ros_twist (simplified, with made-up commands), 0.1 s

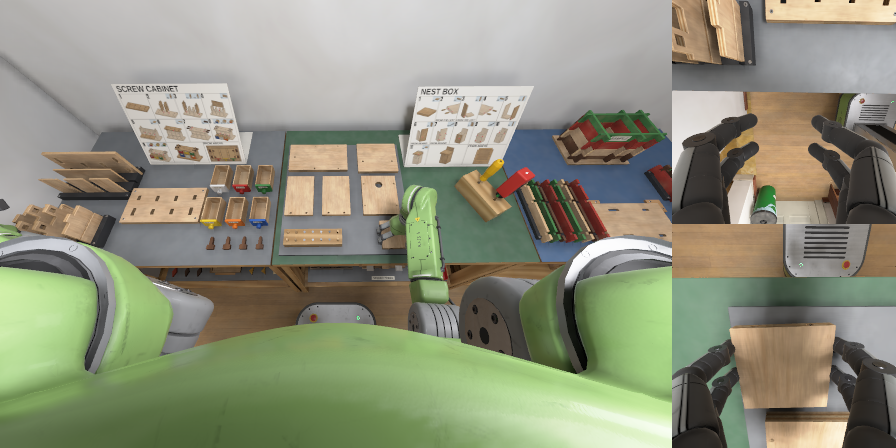R 393 -219 28, -1 0 -100, -3 100 0, 102, tips 18 -60 147, 18 58 147, -18 59 147, -18 -59 147. L 275 783 214, 0 0 -100, 0 -100 0, 60, tips 18 38 146, 18 -38 147, -18 -38 147, -18 38 147. Base. Head 0 65. Camera 93 3 790, 42 0 -91, 0 -100 0

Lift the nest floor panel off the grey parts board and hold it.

right_twist: {linear: {x: 0.000, y: 0.000, z: 0.000}, angular: {x: 0.00, y: 0.00, z: 0.00}}
right_gripper: {position: 0.087}
right_thumb: {thumb_x: 0.000, thumb_y: 0.000, thumb_z: 0.000}
right_index: {index_x: 0.000, index_y: 0.000, index_z: 0.000}
right_middle: {middle_x: 0.000, middle_y: 0.000, middle_z: 0.000}
right_ring: {ring_x: 0.000, ring_y: 0.000, ring_z: 0.000}
left_twist: {linear: {x: 0.000, y: 0.000, z: 0.000}, angular: {x: 0.00, y: 0.00, z: 0.00}}
left_gripper: {position: 0.060}
left_thumb: {thumb_x: 0.000, thumb_y: 0.000, thumb_z: 0.000}
left_index: {index_x: 0.000, index_y: 0.000, index_z: 0.000}
left_middle: {middle_x: 0.000, middle_y: 0.000, middle_z: 0.000}
left_ring: {ring_x: 0.000, ring_y: 0.000, ring_z: 0.000}
cmd_vel: {linear: {x: 0.000, y: 0.000}, angular: {z: 0.00}}
head: {pan: 0.00, tilt: 0.00}
